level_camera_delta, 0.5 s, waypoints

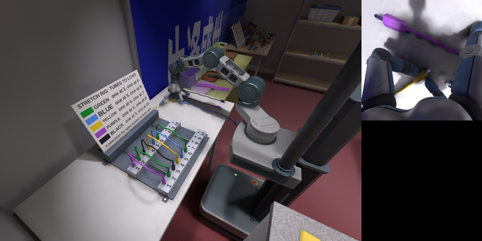R -33 722 1055, -1 100 0, 60 1 -80, 27, tips 0 -23 128, 126 0 136, 0 23 128, -129 0 133. Base. Camera 1515, 1 66 75, 100 -1 0

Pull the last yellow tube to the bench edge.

R501509500500499498490t500505500i497500503m500495500r506500506 B500500500
